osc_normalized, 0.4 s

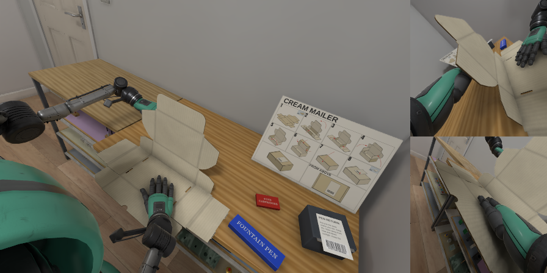R 365 -51 710, 24 27 -93, 70 62 35, 32, tips 57 104 74, 27 145 95, 5 157 98, -17 147 94, -40 123 84. L 571 131 849, 10 -42 -90, -18 88 -43, 29, tips 54 -104 74, 27 -143 97, 4 -153 102, -18 -145 98, -39 -120 88. Base. Camera 103 -330 1354, 70 36 -62, 55 -82 14

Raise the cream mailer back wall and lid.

[0.000, 0.000, 0.000, 0.000, 0.000, 0.000, 0.68, -0.008, 0.001, -0.001, -0.002, -0.006, 0.008, 0.004, -0.007, 0.005, -0.002, -0.016, 0.010, -0.003, -0.011, 0.016, -0.429, -0.020, -0.005, 0.025, 0.003, -0.170, 0.39, 0.009, 0.002, -0.005, 0.000, 0.000, 0.000, 0.000, 0.000, 0.000, 0.000, 0.000, 0.000, 0.000, 0.000, 0.000, 0.000, 0.000, 0.000]
